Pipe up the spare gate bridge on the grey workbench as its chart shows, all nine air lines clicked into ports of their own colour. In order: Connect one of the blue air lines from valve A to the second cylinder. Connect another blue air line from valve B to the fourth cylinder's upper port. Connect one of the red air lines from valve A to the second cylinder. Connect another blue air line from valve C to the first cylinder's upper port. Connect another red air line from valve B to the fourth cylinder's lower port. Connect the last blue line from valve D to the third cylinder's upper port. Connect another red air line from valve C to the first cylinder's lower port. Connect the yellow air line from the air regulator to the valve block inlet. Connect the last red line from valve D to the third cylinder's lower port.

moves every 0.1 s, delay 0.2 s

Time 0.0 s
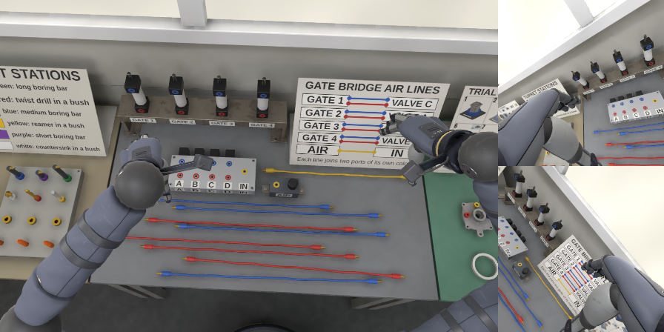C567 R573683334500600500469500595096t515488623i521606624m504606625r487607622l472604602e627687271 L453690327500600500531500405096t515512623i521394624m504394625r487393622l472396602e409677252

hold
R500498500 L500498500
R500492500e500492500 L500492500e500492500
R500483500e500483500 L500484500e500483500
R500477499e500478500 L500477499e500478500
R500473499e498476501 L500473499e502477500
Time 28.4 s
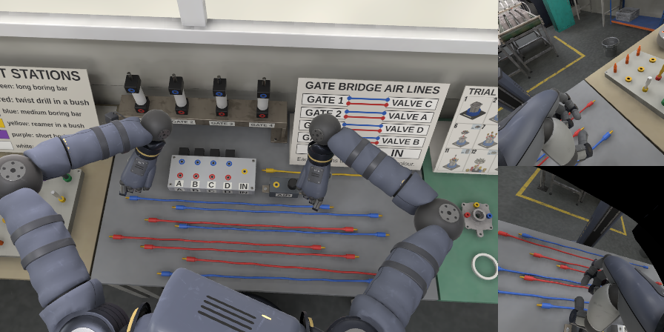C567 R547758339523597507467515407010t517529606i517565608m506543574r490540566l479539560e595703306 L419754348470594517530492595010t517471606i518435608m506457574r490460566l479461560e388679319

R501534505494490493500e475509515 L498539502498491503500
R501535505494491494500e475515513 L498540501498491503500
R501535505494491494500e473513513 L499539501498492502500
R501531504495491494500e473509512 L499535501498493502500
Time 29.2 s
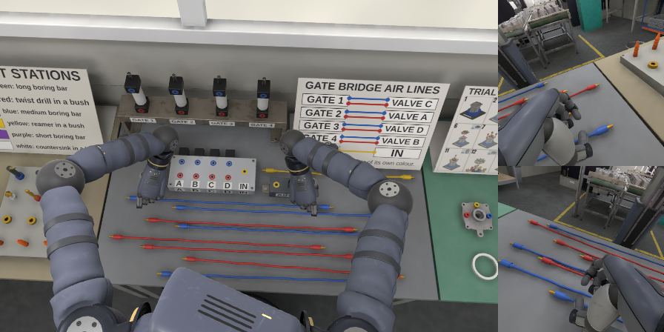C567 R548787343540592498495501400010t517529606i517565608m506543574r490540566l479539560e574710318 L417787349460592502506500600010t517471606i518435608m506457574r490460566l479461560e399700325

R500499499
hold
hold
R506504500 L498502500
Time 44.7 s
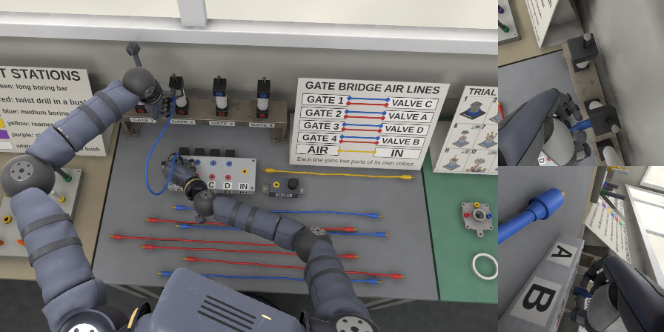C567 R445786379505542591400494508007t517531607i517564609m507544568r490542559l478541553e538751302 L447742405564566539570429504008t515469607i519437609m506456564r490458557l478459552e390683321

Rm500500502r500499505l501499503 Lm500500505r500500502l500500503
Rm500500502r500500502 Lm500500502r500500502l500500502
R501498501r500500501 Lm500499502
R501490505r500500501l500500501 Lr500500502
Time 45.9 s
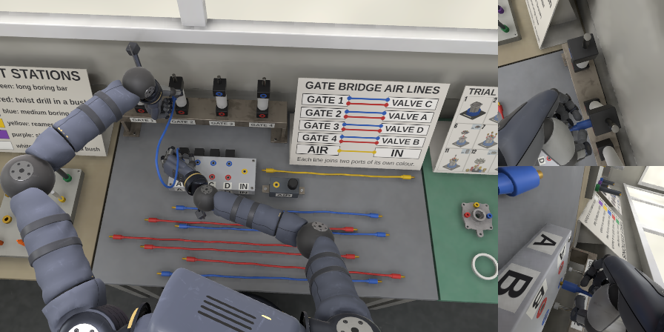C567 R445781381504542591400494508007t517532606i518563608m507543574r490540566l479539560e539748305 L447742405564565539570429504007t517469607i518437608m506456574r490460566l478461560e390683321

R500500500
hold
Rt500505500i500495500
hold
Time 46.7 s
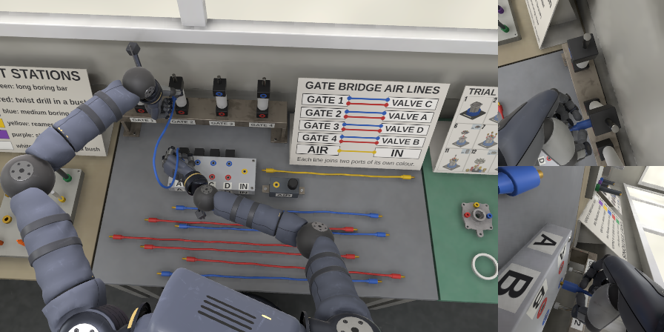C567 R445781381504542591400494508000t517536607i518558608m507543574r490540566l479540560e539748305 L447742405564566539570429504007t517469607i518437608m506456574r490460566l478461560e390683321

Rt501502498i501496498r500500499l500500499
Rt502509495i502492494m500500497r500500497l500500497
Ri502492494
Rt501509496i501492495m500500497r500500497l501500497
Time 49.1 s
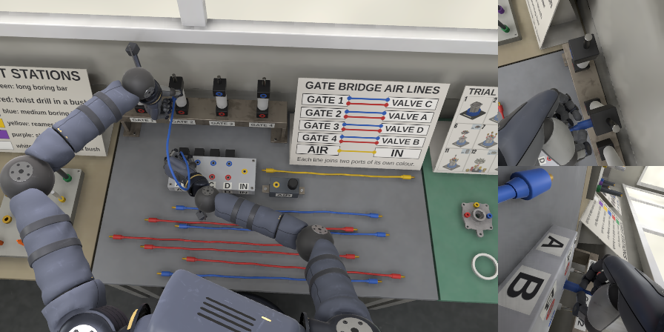C567 R445783381503541591401493507000t517538605i519554607m507545563r490542556l478542551e539750303 L447742405564565539570429503007t517469607i518437608m506456574r490460566l478461560e390683321

R500510501
R501510501
R503511501
R504510501
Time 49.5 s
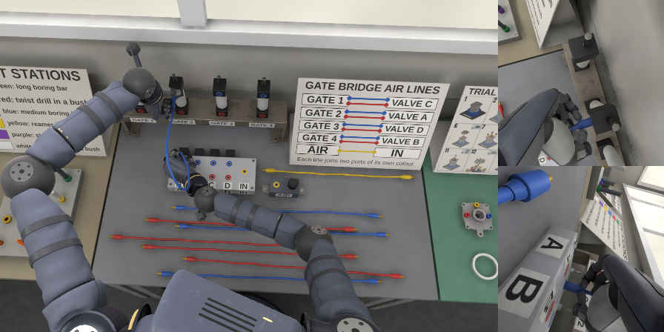C567 R445783381504541591401493507000t517538605i519554607m507545563r490542556l478542551e538750303 L447742405564565539570429503007t517469607i518437608m506456574r490460566l478461560e390683321

R503506501
R502503501
R501500501
R500499501
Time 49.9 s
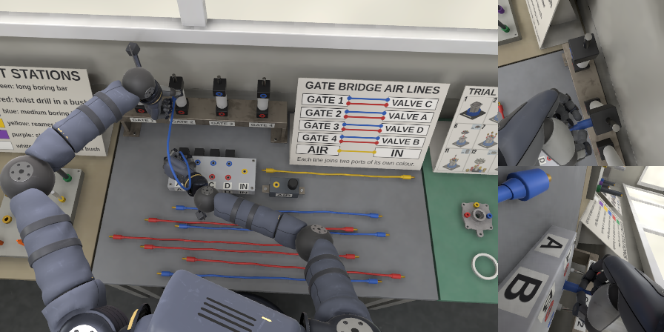C567 R445783381504542591401493507000t517538605i519554607m507545563r490542556l478542551e539749304 L447742405564565539570429503007t517469607i518437608m506456574r490460566l478461560e390683321

R500499500
hold
hold
hold
Rt502513493i503487492m500500502r500500502l500499501
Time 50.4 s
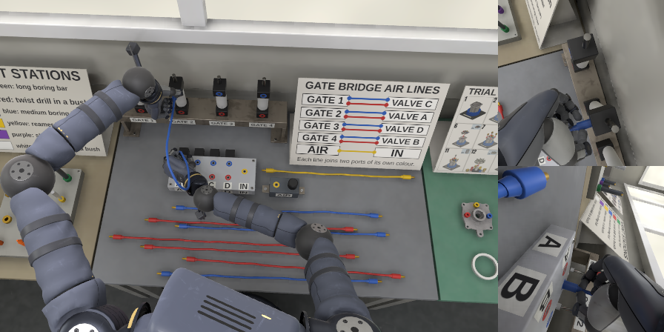C567 R445782381504542591401494508000t518538605i519554607m507545563r490542556l478542551e539749304 L447742405565565539570429504007t517469607i518437608m506456574r490460566l478461560e390683321

Rt501503498i500499498m500499507r500499503l501497503
Rt500495501i499508500r500498508l501498507
Rt500494502i499509501r500499505l500499507
Rt500493502i499508501m500500502l500500506
Rt500497501i499503501m500500502r500500502
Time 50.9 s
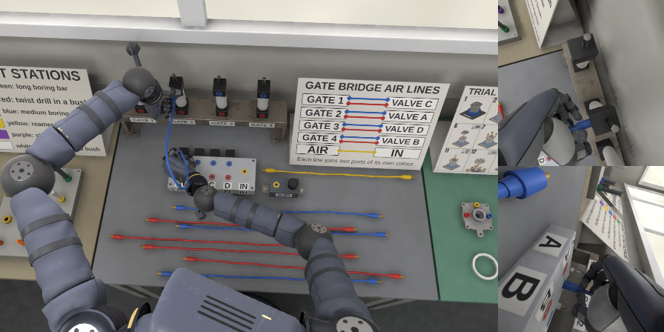C567 R445782381504542591401494508000t518535605i518558607m507544569r490541562l479539556e539749304 L447742405564565539570429504007t517469607i518437608m506456574r490460566l478461560e390683321

Rm500500504l501500503
R500499498i500499500r500500502 L499498499
R500495485r500500502 L490490492
R499491470 L481480485
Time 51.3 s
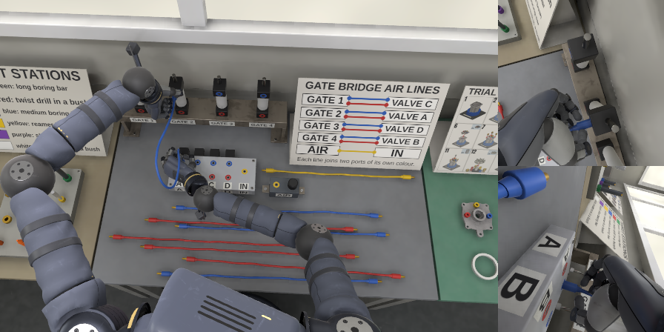C567 R445782381504542591400494508007t517531607i518563608m507543573r490541565l479539561e539749304 L447742405564566539570429504007t517469607i518437608m506456574r490460566l478461560e390683321

R497488458l500500499e512508493 L474472479
R496489451e510509490 L473469474500499500500
R497491449l500500498e507512486 L481474466498496502500
R498492449e505513485 L493481460496492504500
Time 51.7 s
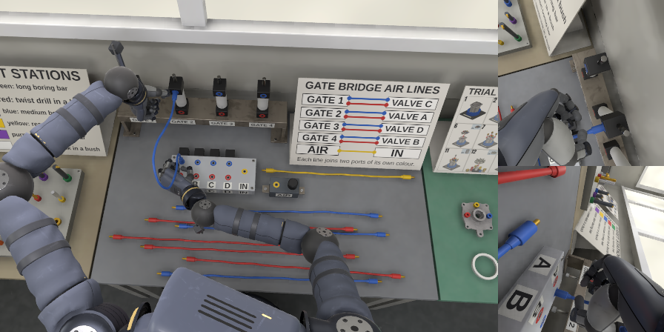C567 R444778367504542591400493507007t517531607i518563608m507543574r490541566l479539561e543752302 L438733398564565540570429504007t517469607i518437608m506456574r490460566l478461560e382680315

R503492450499499499500 L502489460495489506500
R510492453497498497500 L508496463494486507500
R525493466494495494500 L512500465493485507500
R540496482491491492500 L512501465493485507500
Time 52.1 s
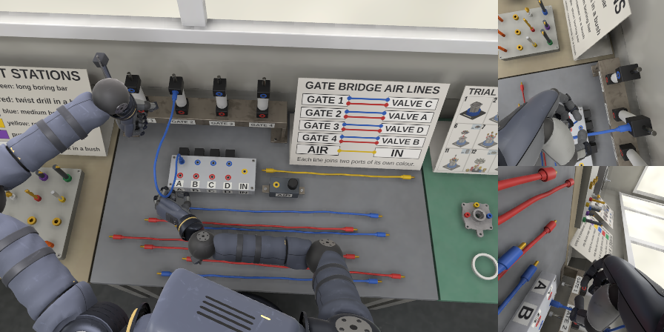C567 R444774345503543590400494506007t517531607i518563608m507543574r490541566l479539560e546757296 L435725382554571544573434517007t517469607i518437608m506456574r490460566l478461560e374674307

R548497493489490490500e553471517 L512501466493484507500
R550497498488489490500e553463518 L512500466493484507500
R550497499488489490500e553458514 L511500465493485507500e516486507
R550497499488489490500 L511500465493485507500
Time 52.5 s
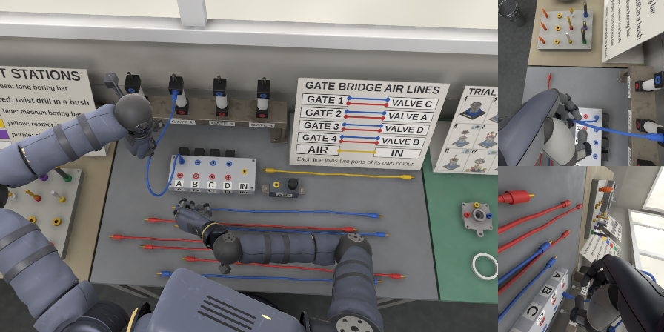C567 R461773337498554584400507493007t517531607i518563608m507543574r490541566l479539560e563751298 L439726367536580548573444540007t517469607i518437608m506456574r490460566l478461560e377670308

R550497500488489489500 L511500464493485507500
R551498500488489489500 L510501465493485508500
R550498500488490490500 L510501466493484507500
R550498500488490490500 L511501466493484507500
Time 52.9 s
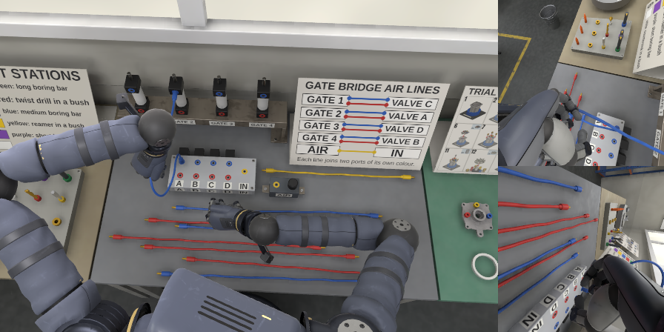C567 R483772336494568573405520474007t517531607i518563608m507543574r490541566l479539560e584732302 L443726351516588546566456561007t517469607i518437608m506456574r490460566l478461560e383665311

R550497500487489490500 L511500465493485507500
R550496500487489490500 L510501465493485507500e518493507
R550496501488490490500 L509508467493485507500e518495507
R550497501488490490500 L509518470493485507500
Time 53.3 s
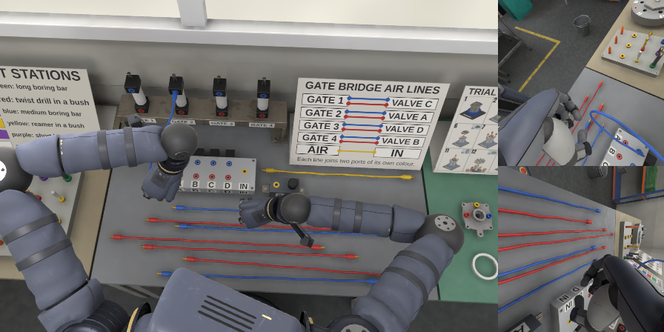C567 R505772334495581559415527455007t517531607i518563608m507543574r490541566l479539560e600712299 L446726336496592538554470579007t517469607i518437608m506456574r490460566l478461560e391662315

R549497500488489490500 L507531476494486506500
R549497500488489490500 L505542482495488505500
R549497501488489490500 L504547486495490504500
R549498500488490489500 L503548488496491503500
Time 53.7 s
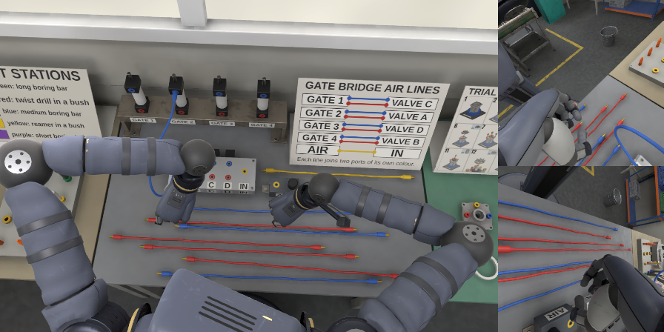C567 R527771333499590544428530437007t517531607i518563608m507543574r490541566l479539560e608703293 L449736323479594527538482591007t517469607i518437608m506456574r490460566l478461560e399663319

R549498500489490489500e503492496 L503548488497491503500
R547500501489489490500e501491500 L503548488496491504500
R541504503489490490500 L504548488496491504500e515531510
R534507505490491490500 L504548488496491504500e514532508
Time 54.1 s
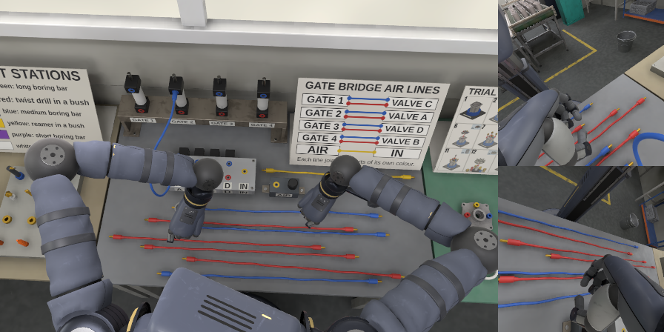C567 R548771332507596529445528421007t517531607i518563608m507543574r490541566l479539560e611699289 L450757317470594518525490596007t517469607i518437608m506456574r490460566l478461560e405675326

R528510506490492491500 L503548489496491504500e515532507
R525513506491492491500 L502547492496491503500
R523514506491491492500 L503538507498492503500
R523515506491491492500 L504528522498494502500
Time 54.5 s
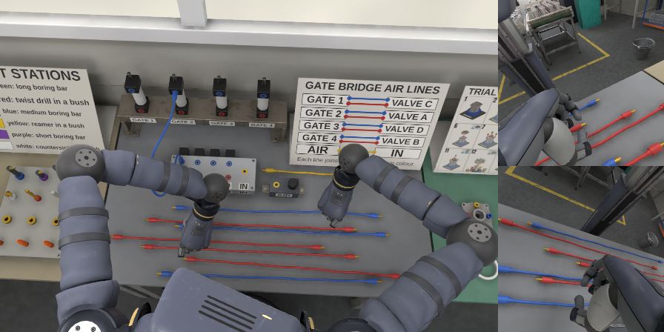C567 R563775333517597515460521411007t517531607i518563608m507543574r490541566l479539560e609698292 L452779312462592507512498599007t517469607i518437608m506456574r490460566l478461560e412689330

R523514506491492491500 L503514533
R523515506491492491500 L502504537
R523514505492491492500 L502499539501500500500
R522514504492491492500 L502498539e508508500
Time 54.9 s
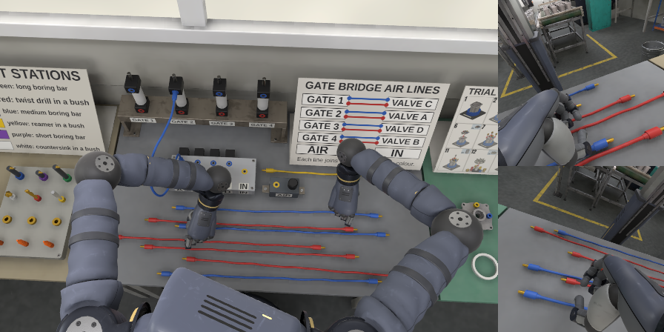C567 R573781335527596505474512404007t517531607i518563608m507543574r490541566l479539560e603701298 L453789322459591501504501600007t517469607i518437608m506456574r490460566l478461560e417700330

R521513505492492492500 L502498536e506513499
R517511504493493493500 L501498530
R509506502 L501499517
R503501500
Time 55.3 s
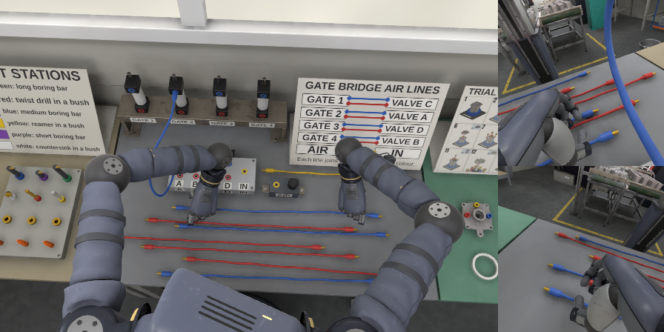C567 R583787337538592497487502401007t517531607i518563608m507543574r490541566l479539560e597705304 L454788338459591501504500600007t517469607i518437608m506456574r490460566l478461560e421703330

hold
hold
R506505499t500498500i500502500 L493505501t501502500i500498500
R513510498 L486510501
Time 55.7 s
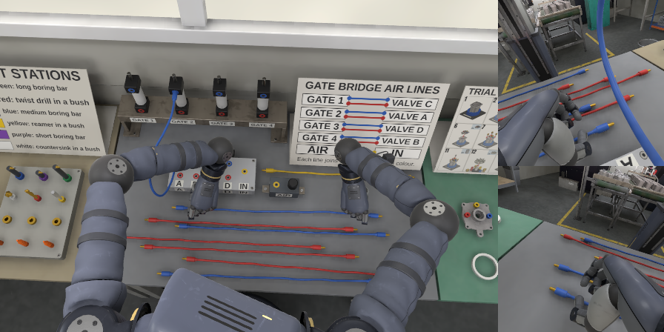C567 R585788337540592496490501401007t517531607i518563608m507543574r490541566l479539560e595706305 L454788341459591502504500600007t517469607i518437608m506456574r490460566l478461560e423704331

R517512496499500499500 L482513501t500502500
R517513495 L483513500
R511515497 L489515500
R504516499 L496516500
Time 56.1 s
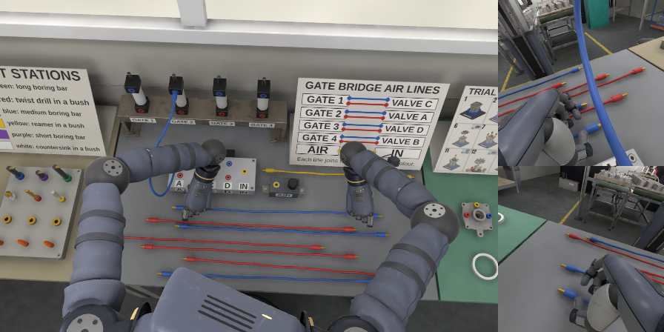C567 R591792336541591495489500401010t517529607i518565608m507544574r490541566l479539560e596708304 L448793341459591502504500600010t518471607i518435608m506456574r490460566l478461560e420706330

R500514500 L500514500
R500510501 L500510500
R499506500 L500506500
R499503499 L500504499500501499500
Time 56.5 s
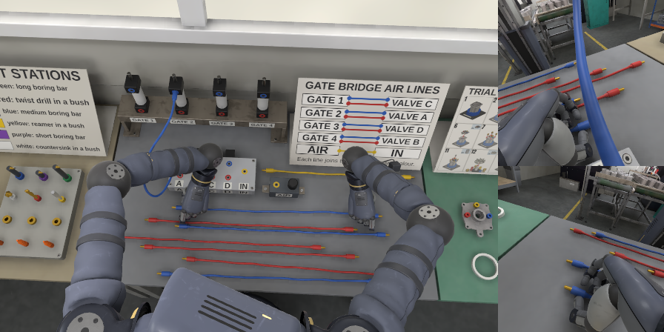C567 R593799336541591495489500401010t517529607i518565608m507544574r490541566l479539560e595711304 L446799342459591502504500600011t517471607i518435608m506456574r490460566l478461560e420710329

R500501500
R500501500 L500502500500500500500
Rt500499500
Li499500500
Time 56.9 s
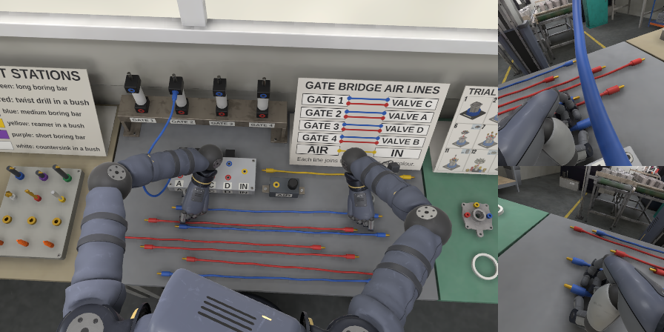C567 R593800335541591496489500401010t518529607i518565608m507544574r490541566l479539560e594712304 L446800341460591502505500600010t518471606i518435608m506456574r490460566l478461560e420711329

Rt499504500i500496500 Lt500496500i500504500
Rt500505500i501495500 Lt500495500i500505500
Ri501495500
Ri501495500 Li501505500
Rt500499500i500499500 Li500505500
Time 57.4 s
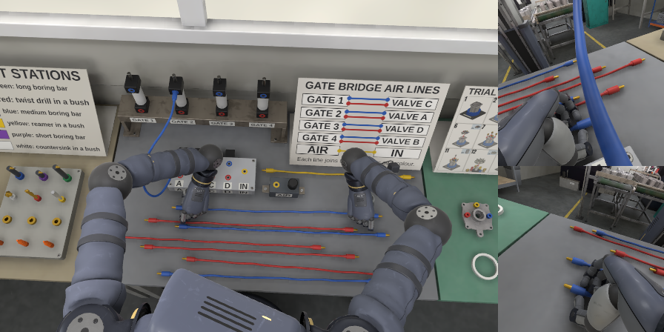C567 R592800335541591496490500401006t518532606i518562608m507544574r490541566l479539560e594712304 L446800341459591502505500600006t518468606i518438608m506456574r490460566l478461560e420711329

Rt500504497i501493496m500500499r500500498l500500499 Lt500500499i501503499
Rt501513493i502487492m500500497r500500497l500500497 Lt501492495i502509495m500500498r500500498l501499498
Rt501514492i502487492l501500497 Lt501484490i503514490m500500497r500500497
R500499501t501509496i502490496m500500497r500500497 L500500500t502482490i503516490m500500497l501500497
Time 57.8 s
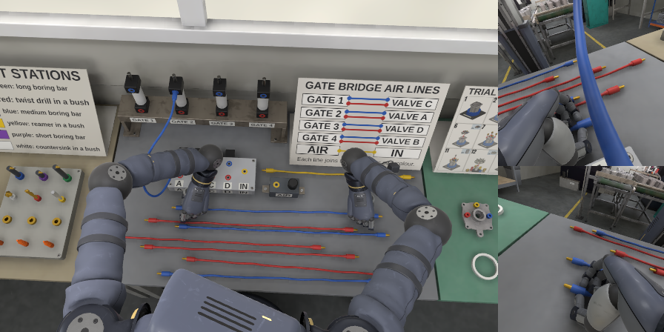C567 R592800335541591496490500401003t518533606i519558608m507544574r490541566l479539560e594713304 L446800341459591502505500600003t518467606i518442608m506456574r490460566l478461560e420711329

R499494500t501508497i500492497m500500497r500500497l501501497 L501495500t501485493i502514493m500500497r500500497l501500497
R499489500m500500497 L501489500t501490496i501510496m500500497r500500497
R498483500t502509496i500492496m500500497r500500497l500500498e505488499 L502483499t500492497i501508497m500500497r500500497l500500498
R497481500m500500497r500501497l500500498e505487499 L503481499t501492496m500500497r500500497l500500498
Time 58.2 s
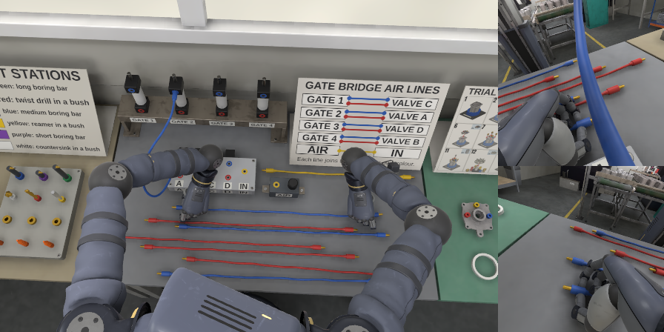C567 R592799335541591496490500401001t517534606i520557608m507544570r490540562l479539556e595712304 L446800341459591502505500600001t518465605i519443607m506456570r490460563l479461556e420711329

R498488500e503492499 L502487500m500500497l500500498
R499496500m500500497r500501497l500501498 Li502508495m500500497r500499497l500499498
hold
Lm500499497l500499498
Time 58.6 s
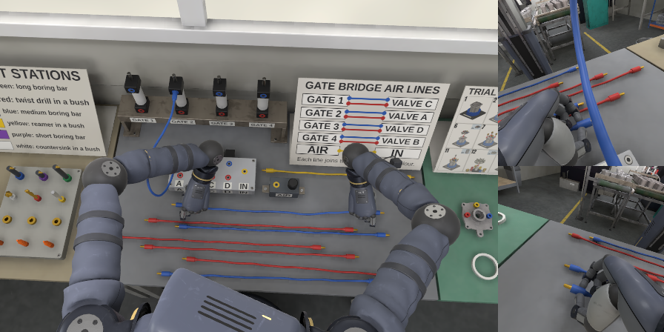C567 R592793336541591496490500401001t518534606i518557608m507544566r490541559l479540553e597708304 L447793341459591502505500600001t518466606i518443608m506456566r490460559l479461554e419706330

Rm500501498r500501499l500501499
Lr499499499l500499499
hold
hold
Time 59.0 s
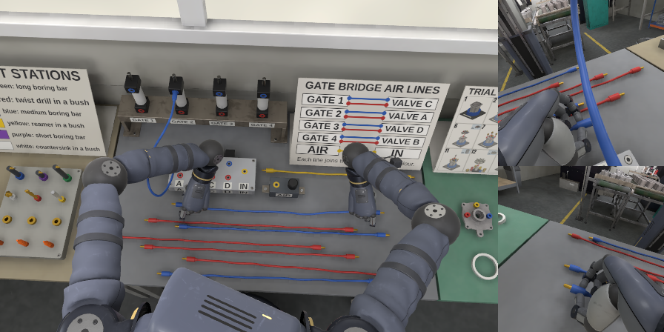C567 R592792336541591496489500401002t518534606i518557608m507544563r490542557l478541551e597708304 L447793341459591502505500600002t518466606i519443608m506455563r490459557l478459551e419706330

R494484500504503503500 L501495487501501499500r500499499
R488467499508507507500 L501489473501503498500
R486457498510510509500t501510495i502491495r499501499 L502485464501504498500
R484454498511511510500 L502484460501504498500
R484453499511511510500t501512493i502489493e521478476 L502484460501503498500t501489495i501510494
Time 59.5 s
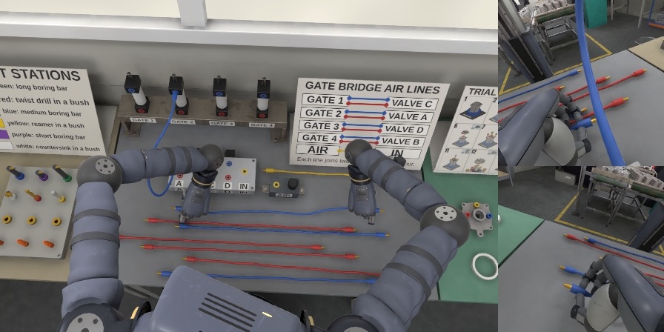C567 R589786336536593499485505401002t518534606i518557608m507545562r490542556l478542551e601704300 L448791336461592504507499600002t518466606i519443608m506455563r490458556l478459551e415704330

R483454500511511510500t501514492i502487492e519478476 L503483462501504498500t502487494i502512493
R479460500511511511500t502516491i503486491 L505478467502506497500t502485492i503513492
R474467499511511511500t502517490i503484490 L507471476503509496500t502484491i503515491
R466482499511511510500t503519489i503482488 L509466493504511495500t502482489i504517489e501472500
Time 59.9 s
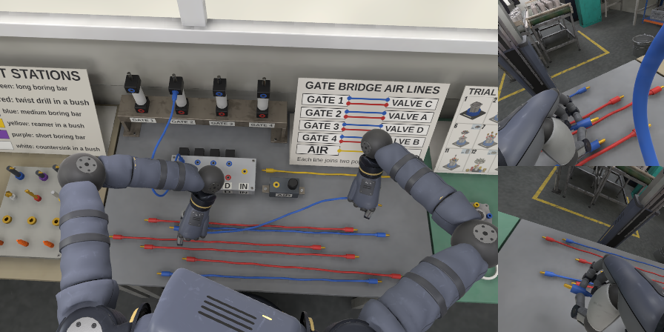C567 R581766336523597511467518407001t518534606i519557607m507545562r489543556l478542551e611694290 L449784319464593508513496599002t518465606i518443607m506455563r490457556l478459551e409698329

R457496499510511510500 L511464508504512494500t502481489i504517488e501471499
R452505499510510510500 L512464517504513494500t502483490i503516490
R449509499510510510500 L511465519504513494500t502486493i503513492r500499499
R449510498510510510500e498503504 L511464520505513494500t502487493
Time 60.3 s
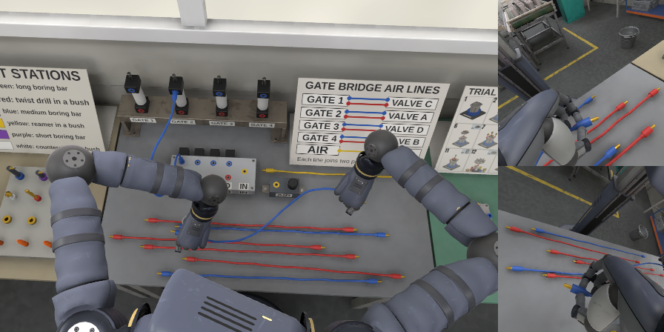C567 R566757336511596524449526418001t518535606i519557607m507545562r489543556l478542551e614692284 L453770315473594520528488595001t518465606i519443607m506455563r490457556l478459551e408686328

R449510497511510510500e496503506 L512463519505513494500t501492496i501509495m500499499l500499499
R449510498511510509500 L512463519505513494500i502508496
R449511498511510509500 L511464520505513494500i502509495
R449511499511509510500 L511464520505513494500i502508496m500500501
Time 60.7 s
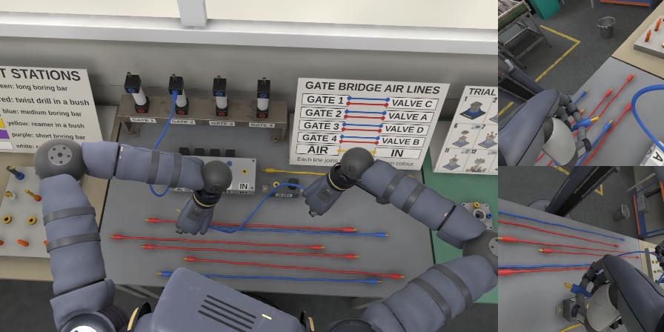C567 R543760336503593538433530432001t518535606i519557607m507545562r489543556l478542551e613694285 L459754324487594530545478587002t518465606i518443607m506455562r490457555l478458551e407676327

R448511499511509510500 L512465520505513494500
R448511498511510510500 L512467521505513494500l500501501
R448511498511510510500 L514470523505513493500
R448511498511509510500 L517476526505513493500e503490498
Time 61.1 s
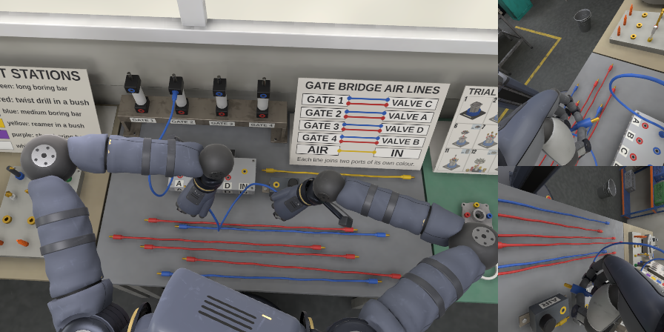C567 R521765335497586552420529447001t518535606i519557607m507545562r489543556l478542551e609699292 L465738333503592538559467574002t518466606i520443608m506454563r490457555l478458550e406668324

R448511498511509510500 L520483530506513494500e507492500
R448511497511509510500 L523491533506513494500r500500501
R449511498511510509500 L525495534505512494500t502491496i500509495
R448510499512510509500 L525497534505512494500t503488494i501511493
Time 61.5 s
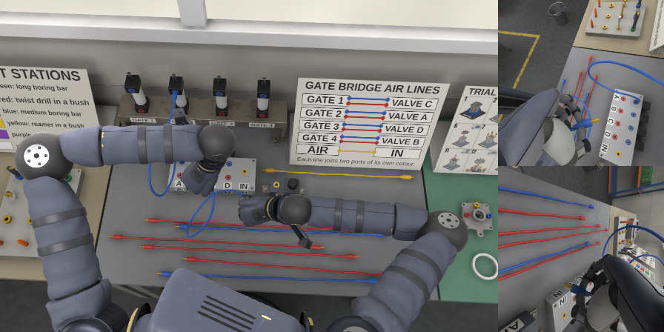C567 R499769335495576565410524464001t518535606i519557607m507545562r489543556l478542551e599711301 L472727345520588543568456558002t518466606i520443608m506454563r490457555l477458551e407664323

R448510498512510510500 L524498534505512494500t503486492i502512492
R448510497512510510500 L525498534505512494500t503484491i503514491
R449510500511510509500t502520488i504481488 L525498534505512494500t502482490i503515490
R454510512511510509500 L525498534505512494500t503481488i503517488
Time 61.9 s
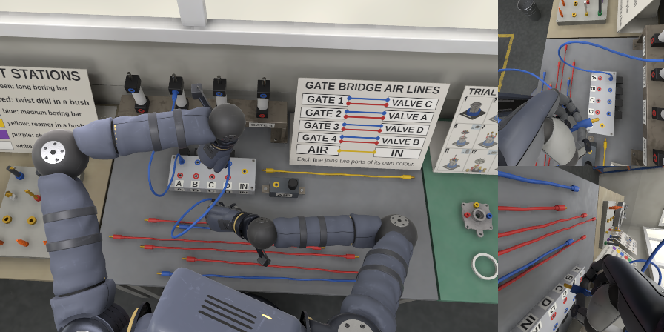C567 R476773334495564576403515481001t518535606i519557607m507545562r489543556l478542551e581734304 L484725360536583544573446542002t519466606i519443607m506454563r490457556l477459551e413666325

R463509525511509508500 L525500534505512494500
R479507538508507506500e476509499 L525506533505512494500t503481489i504517489
R494503548506505504500e490497506 L524512532505511494500
R502501553505504503500e495493509 L522523527505510494500
